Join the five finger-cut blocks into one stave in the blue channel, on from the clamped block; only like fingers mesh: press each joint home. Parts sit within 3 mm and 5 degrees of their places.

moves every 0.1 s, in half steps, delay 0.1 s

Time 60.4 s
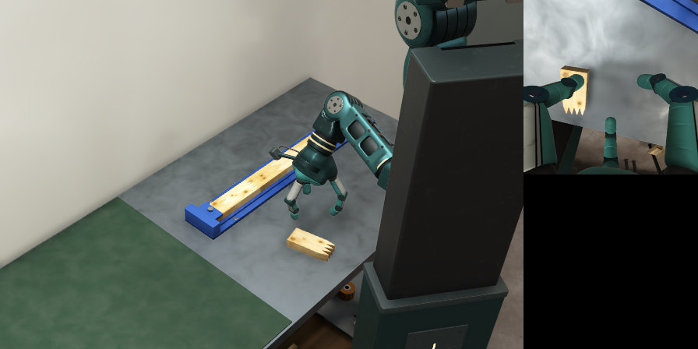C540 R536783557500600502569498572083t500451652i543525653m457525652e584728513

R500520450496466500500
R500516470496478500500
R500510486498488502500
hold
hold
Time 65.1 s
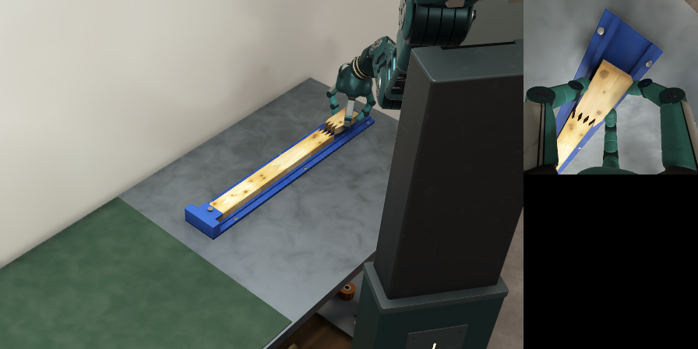C540 R565788653497600501576504435051t500460652i527516651m475515650e577713577

Ri491482494m502486497
Ri491482494m502486497
Ri491482494m501486497
R498502500i491482494m501486497
R496506498498500500500t500524491i491482494m501486497
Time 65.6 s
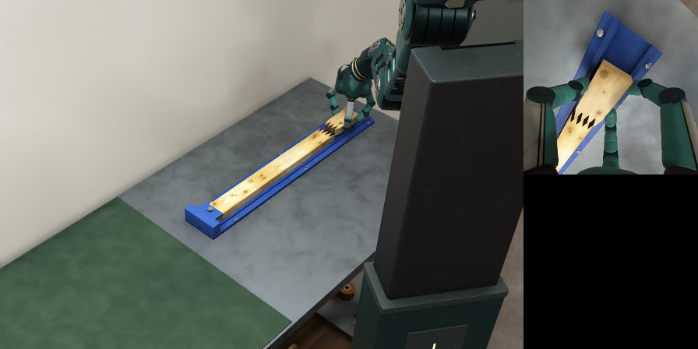C540 R565789653497600503576504435051t500460652i527516651m475515650e577713576

R496510498i491482494m501486497
R496512498i491482494m501486497
R496510496i491482494m501486498
R494508492i491482494m501486498
R490506488i491482494m501486498
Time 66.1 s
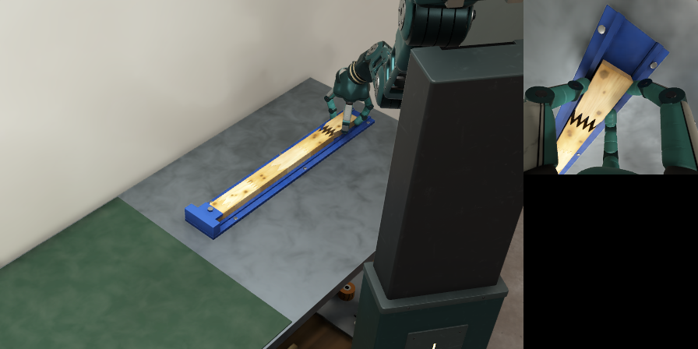C540 R563791652497600502576503435051t500460652i527516651m474515650e577713577

R488502486i491482494m501486498
R486500484i491482494m501486498
R486500484i491482494m501486498
R486500484i491483494m501486498
R486500484i491482494m501486498
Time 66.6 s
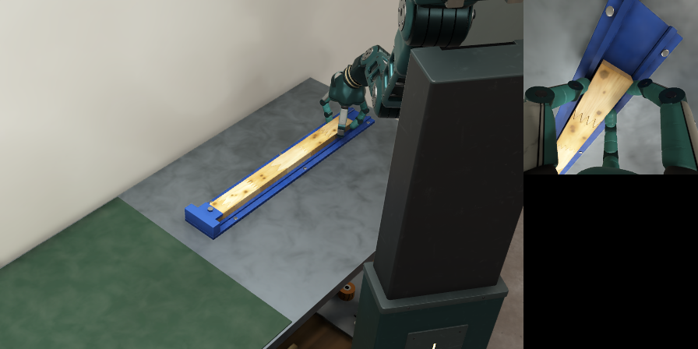C540 R560791649497600502576503435051t500460652i527516651m475515650e575716572

R482502480i491482494m501486498
R478502476i490482494m500486498
R476502472i491482494m500486498
R474504468496498502500t500523493i482489491m515491493
R472504470
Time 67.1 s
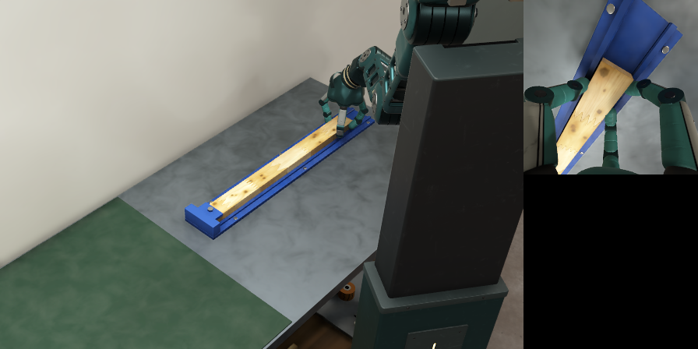C540 R560791648498600504575504434048t500459652i524514650m477513649e574718569

hold
hold
Ri486492494
R476502478
R484502486
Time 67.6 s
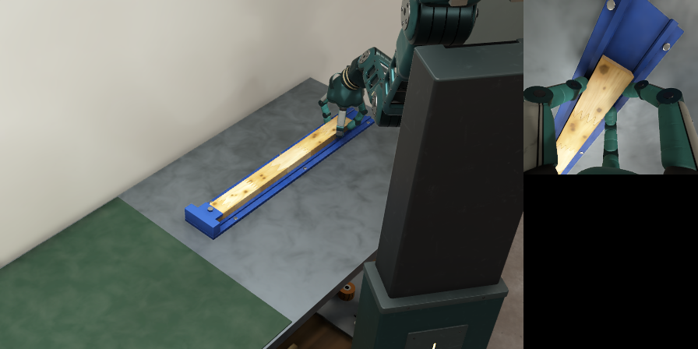C540 R560791647499600504575504434045t500457652i522513649m479512649e574719568

R492502496
R498502502
R504502508
R502500508
R502500508
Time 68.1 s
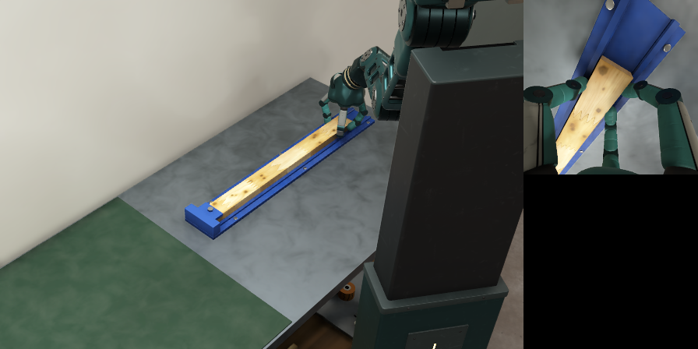C540 R560792647497600501575503434045t500457652i521512649m479512649e575716572

R502500508
hold
Rt500520495i491495496m508495496
R500500504t500507499i497498499m503498499
R496500502t500499500i501500500m499500500
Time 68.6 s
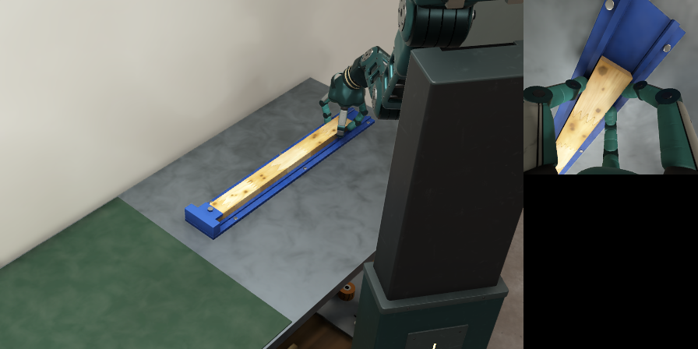C540 R560792648497600501575503434045t500456652i521512649m479512649e575716572

Rt500499500i501501500m499501500
R498498502t500499500i502501500m498501500
R498496504t500498500i502501500m498501500
R498492504t500495500i508505501m492504501
R498482504t500490500i520511503m480512503
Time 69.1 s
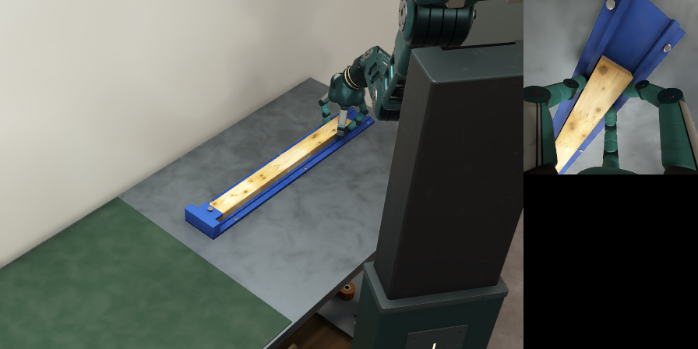C540 R560792647497600501576503435051t500453652i523514649m477513649e575717572

R500472500t500499500i516509503m483510503
R504462486t500497500i516509502m487507502
R506450474498498502500t500493500i510506500m491505500
R508440462t500490500i509505500m491505500
R510434454t500494500i505503500
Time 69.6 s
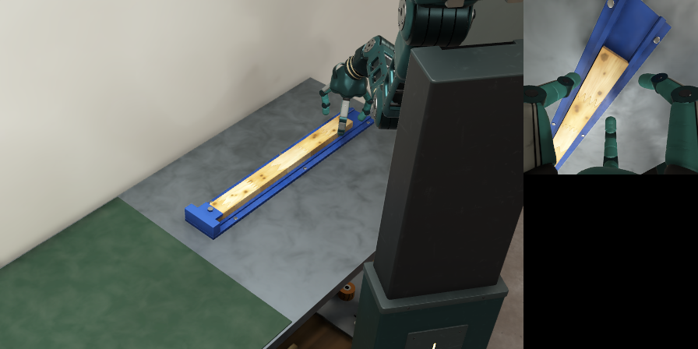C540 R561780643496600501577504436093t500442652i547527652m455526652e576720565

R510438452t500499500
R508444458t500503500
R506460468500502498500
R504474480
R502488490
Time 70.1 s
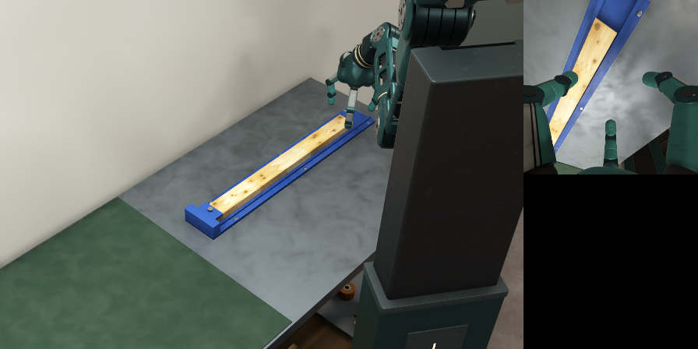C540 R563768634497600502576504435098t500442652i549528652m451528652e576724557

hold
hold
hold
hold
hold
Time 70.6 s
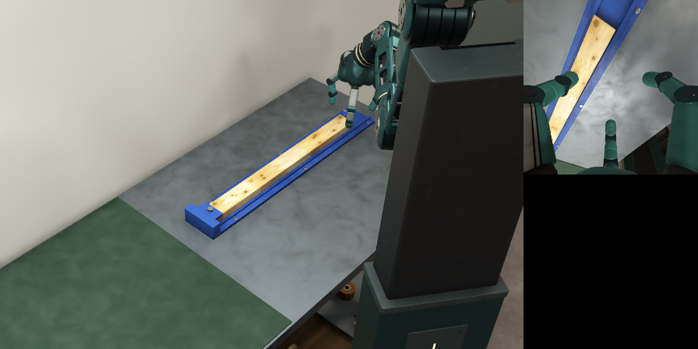C540 R563767633497600502576503435097t500442652i549528652m451528652e576724556

hold
hold
hold
hold
hold
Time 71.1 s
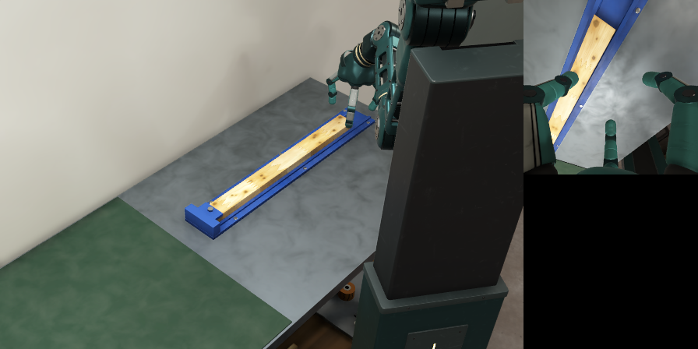C540 R563767633497600502576503435097t500442652i549528652m451528652e576724556

done
